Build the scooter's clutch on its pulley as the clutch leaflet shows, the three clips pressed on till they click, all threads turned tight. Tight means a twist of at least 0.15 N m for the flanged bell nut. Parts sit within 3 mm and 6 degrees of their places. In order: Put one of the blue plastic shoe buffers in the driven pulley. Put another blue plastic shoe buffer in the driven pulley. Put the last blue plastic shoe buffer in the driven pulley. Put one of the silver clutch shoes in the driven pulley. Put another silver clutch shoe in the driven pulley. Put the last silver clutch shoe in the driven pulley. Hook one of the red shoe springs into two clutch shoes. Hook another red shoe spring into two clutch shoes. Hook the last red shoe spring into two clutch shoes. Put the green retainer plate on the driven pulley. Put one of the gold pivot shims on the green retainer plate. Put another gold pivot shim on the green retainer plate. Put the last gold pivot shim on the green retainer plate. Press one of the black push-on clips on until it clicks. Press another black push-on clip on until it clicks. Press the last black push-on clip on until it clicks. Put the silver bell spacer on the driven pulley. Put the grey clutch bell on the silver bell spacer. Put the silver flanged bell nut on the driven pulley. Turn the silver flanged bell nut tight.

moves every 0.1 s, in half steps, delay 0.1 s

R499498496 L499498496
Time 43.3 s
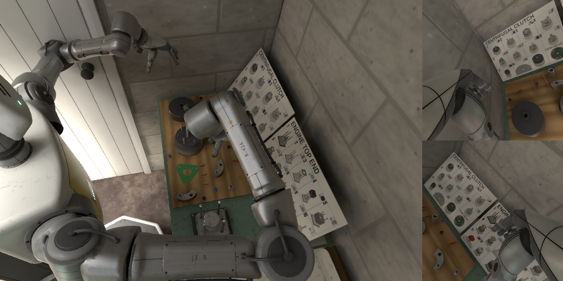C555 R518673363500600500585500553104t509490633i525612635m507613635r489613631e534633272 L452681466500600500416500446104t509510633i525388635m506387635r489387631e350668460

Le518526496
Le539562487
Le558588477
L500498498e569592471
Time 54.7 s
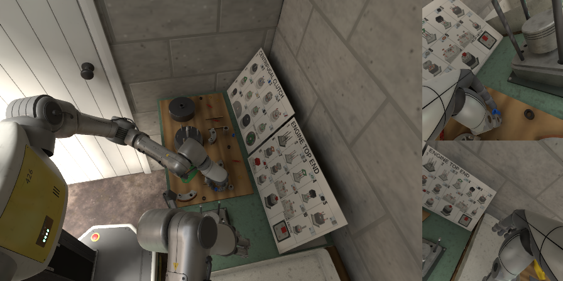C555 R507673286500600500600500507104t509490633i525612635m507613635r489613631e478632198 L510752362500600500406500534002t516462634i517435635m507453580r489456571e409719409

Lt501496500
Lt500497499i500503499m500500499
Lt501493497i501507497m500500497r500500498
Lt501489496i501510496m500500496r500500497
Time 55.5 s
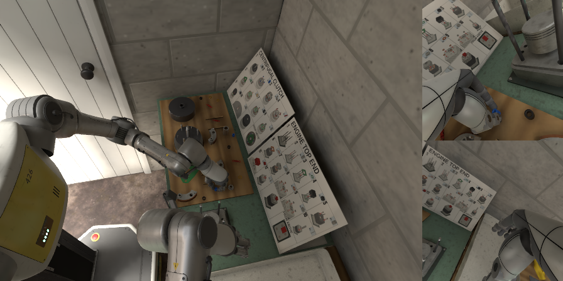C555 R507673286500600500600500507104t509490633i525612635m507613635r489613631e478632198 L509751362500600500406500534000t517461634i517437635m507453575r489456567e409719409

L490448517t501490497m500500497r500500497
L478450545500498500500
L463458573500494500500t501490497m500500497r500499497
L455468590500490500500
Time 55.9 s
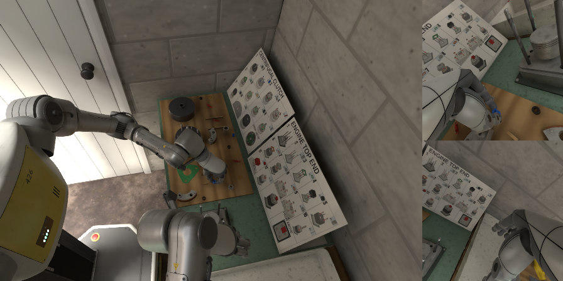C555 R507673286500600500600500507104t509490633i525612635m507613635r489613631e478632198 L505742370500600500405500532000t517461634i517437635m507452572r489456563e406715416

L454470595500490500500t501490497m500500497r500499498
L455472592500490500500e443476546
L455470592500488502500t501490497m500499497r500499498
L455472592500488502500t501490497
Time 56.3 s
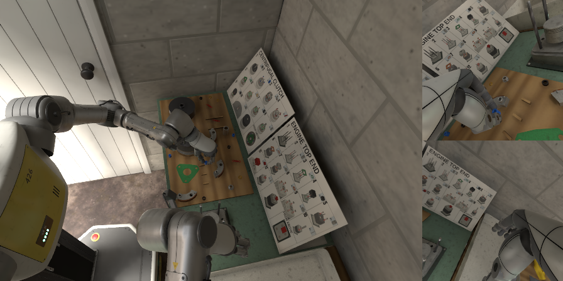C555 R507673286500600500600500507104t509490633i525612635m507613635r489613631e478633198 L496736390500600500403500525000t517460634i517437635m507452569r489455561e393710427

L455470592500490500500t501490497r500499499
L456474584502492500500t501490497
L461478574t501490497
L472492552500496502500t501490497
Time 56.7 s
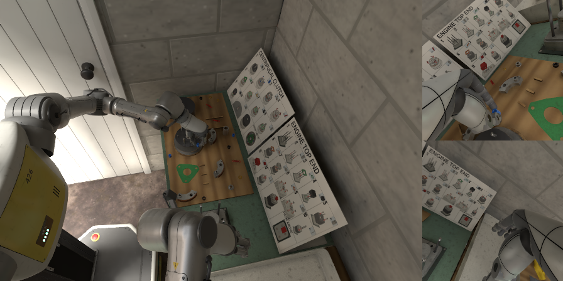C555 R507673286500600500600500507104t509490633i525612635m507613635r489613631e478633198 L488731407501600500402501520000t517460634i517437635m507451568r489454560e380702435

L484504532500498502500t501490497
L494506515t501490497
L497502504t501490497
Lt501490497
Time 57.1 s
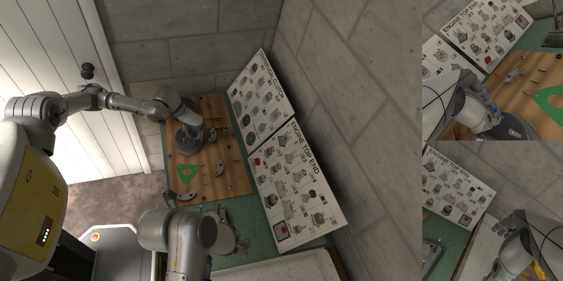C555 R507673286500600500600500507104t509490633i525612635m507613635r489613631e478633198 L486732412500600500402500519000t517460634i517437635m507451568r489454560e377700436

Lt501490497
Lt501490497
Lt501490497
L498498496t501490497
L497498494t501490497
Lt501490497
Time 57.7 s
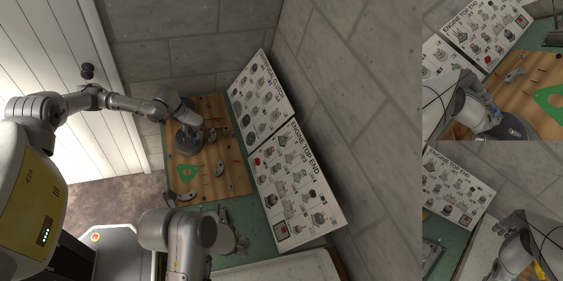C555 R507673286500600500600500507104t509490633i525612635m507613635r489613631e478633198 L486732412500600500402500519000t517460634i517437635m507451568r489454560e377700436

Lt501490497
L500498498t501490497
Lt501490497
Lt501490497e506524481
Lt501490497e510556450
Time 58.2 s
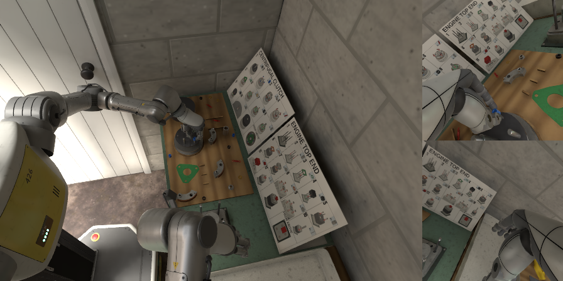C555 R507673286500600500600500507104t509490633i525612635m507613635r489613631e478633198 L486732412500600501402500519000t517460634i517437635m507451568r489454560e378702435

Lt501490497e517578427
Lt501490497e526578416
Lt501490497e533574411
Lt501490497e541566408
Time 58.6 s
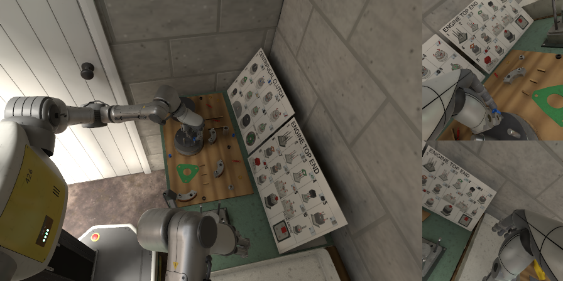C555 R507673286500600500600500507104t509490633i525612635m507613635r489613631e478632198 L486732411500600500402500519000t517460634i517437635m507451568r489454560e382717419

L498498500502500500500t501490497e546560405
Lt501490497e552552405
Lt501490497e556542404
Lt500490497e561532406
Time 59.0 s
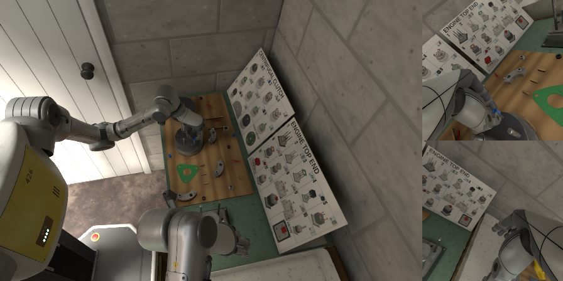C555 R507673286500600500600500507104t509490633i525612635m507613635r489613631e478633198 L486732412501600500402501519000t517460634i517437635m507451568r489454560e390728400

L500498498t500490497e546518434
Lt500490497
Lt500490497
Lt500490496
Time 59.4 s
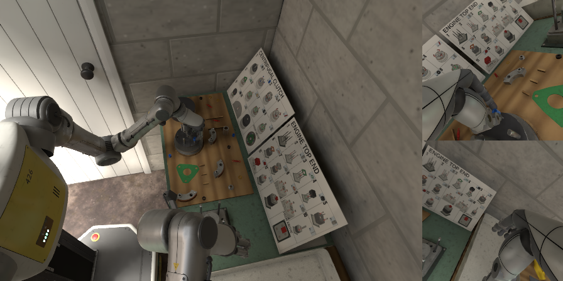C555 R507673286500600500600500507104t509490633i525612635m507613635r489613631e478633198 L486732412500600501402500519000t517460634i517437635m507451568r489454560e396730391

Lt500490496
L498498498t500490497
L498502500t500490497
L496506501t500490497
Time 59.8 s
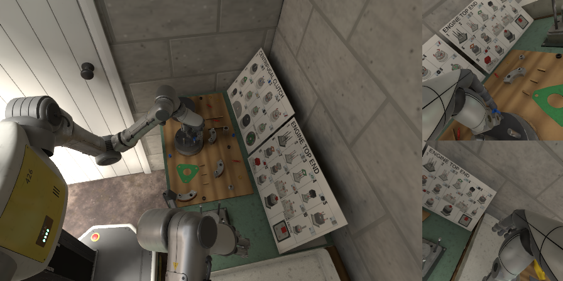C555 R507673286500600500600500507104t509490633i525612635m507613635r489613631e478633198 L486732412500600501402500519000t517460634i517437635m507451568r489454560e396730391

L496508501t500490497
L498508500t500490497
L498510500t500490497
L498514498t500490497
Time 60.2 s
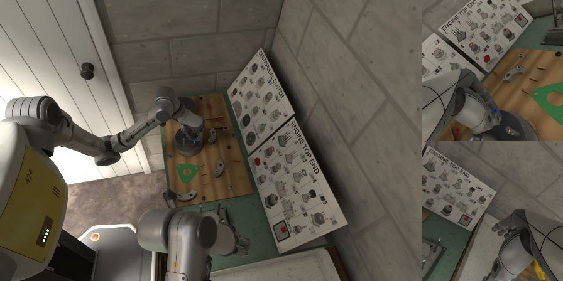C555 R507673286500600500600500507104t509490633i525612635m507613635r489613631e478633198 L485734412500600501402500519000t517460634i517437635m507451568r489454560e394731391

L498516498t500490497
L498514500t500490497
L498508500t500490497
Lt500490497
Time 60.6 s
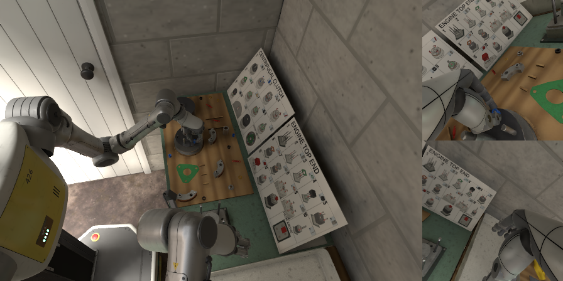C555 R507673286500600500600500507104t509490633i525612635m507613635r489613631e478633198 L485738412500600501402500519000t517460634i517437635m507451568r489454560e393731390

Lt500490497
Lt500490497
Lt500490497
Lt500490497
Lt500490497
L498498500t500490497
Lt500490497
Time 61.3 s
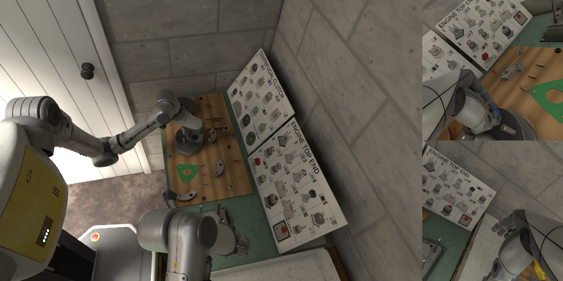C555 R507673286500600500600500507104t509490633i525612635m507613635r489613631e478633198 L485738412500600501402500519000t517460634i517437635m507451568r489454560e393731390

Lt500490497
Lt500490497
Lt500490497
Lt500495499i501505499
Lt500500499i500501500
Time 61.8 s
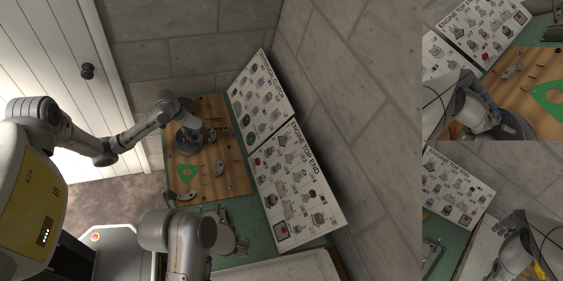C555 R507673286500600500600500507104t509490633i525612635m507613635r489613631e478633198 L485738412500600501402500519000t517461634i517437635m507451568r489454560e393731390

L498496500t500501500i500499500
hold
L498494500t500501500i500499499
Lt500501500i500499500
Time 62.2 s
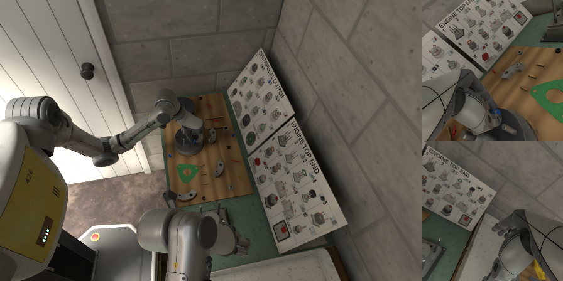C555 R507673286500600500600500507104t509490633i525612635m507613635r489613631e478633198 L485737412500600501402500519003t516462634i517435635m507451568r489454560e393731390

L498480498500498500500t499505500i499495500m500500501
L500454498500496500500t499506500i499494500m500500502r500502505
L515438504502486500500i499496500m500501508
L538442515506468499500m500501505r500501507
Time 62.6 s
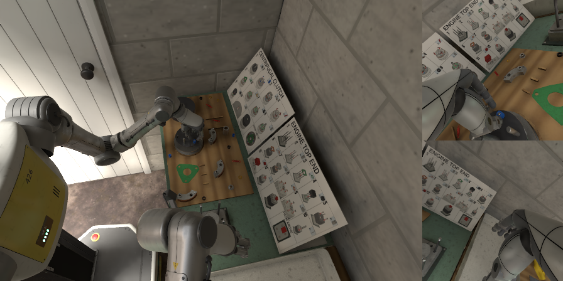C555 R507673286500600500600500507104t509490633i525612635m507613635r489613631e478633198 L486730413500600501401500514011t516468634i516430635m507452571r489455564e397730392

L564468526508452501500m500501507r500501506
L583500534510440501500m500500506r500501505e579488470
L593524537512434502500r500501503
L594534539512432502500r500500502
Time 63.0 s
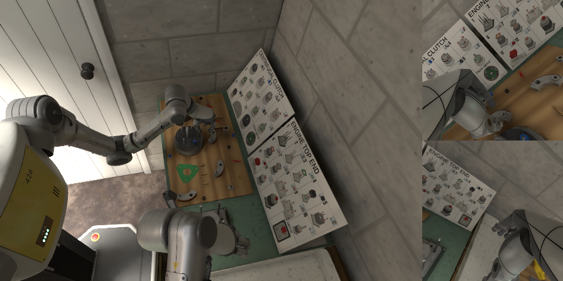C555 R507673286500600500600500507104t509490633i525612635m507613635r489613631e478633198 L502728420497600506403499476011t515468634i516429635m507453579r489457570e412727388

L594534539512432502500
L596534540513434504500m500500501
L594534539513444504500
L587532535511456505500
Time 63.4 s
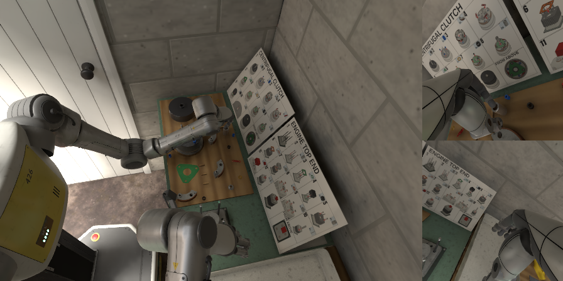C555 R507673286500600500600500507104t509490633i525612635m507613635r489613631e478632198 L521735428489599510423498436011t515468634i516429635m507453580r489456571e431720383

L568534530508470501500
L540534517504486499500
L515530508
hold
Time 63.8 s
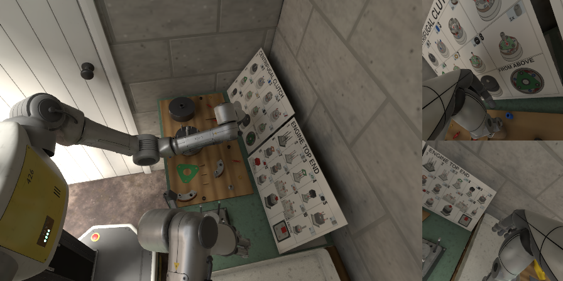C555 R507673286500600500600500507104t509490633i525612635m507613635r489613631e478632198 L531742432486598511433499426011t515468634i516429635m507453580r489456571e440714383

L498504500
hold
hold
hold
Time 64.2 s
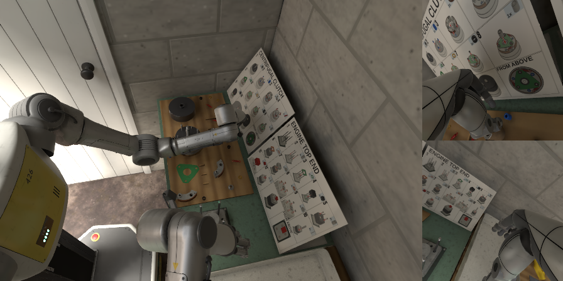C555 R507673286500600500600500507104t509490633i525612635m507613635r489613631e478632198 L531743432487598512432500426011t515468634i516429635m507453580r489456571e439714383

L498516498t500501500i500499500
L498532498
L498538498
L498534500t500501500
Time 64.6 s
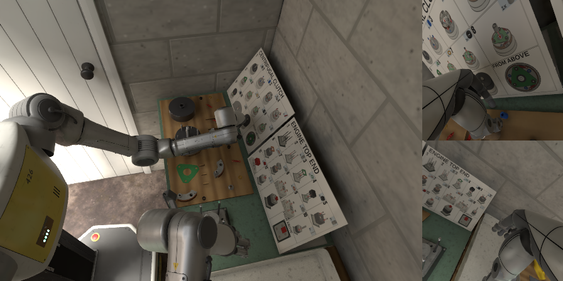C555 R507673286500600500600500507104t509490633i525612635m507613635r489613631e478632198 L531748432487598512433499426012t515469634i516429635m507453580r489456571e438715382

L498526500502502498500
L498518498
L498508498
hold
